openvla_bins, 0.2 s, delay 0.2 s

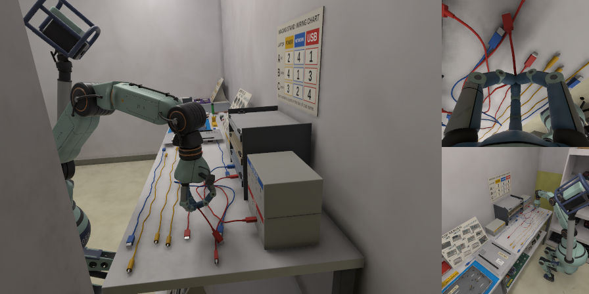R -69 167 727, 6 95 30, -100 8 -6, 1, tips 0 -7 133, 8 5 133, -8 5 133. Base. Camera 448, -6 -95 -31

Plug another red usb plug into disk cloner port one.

126 127 128 128 137 131 0 128 128 128 128 128 128 128 128 128 128 128 128
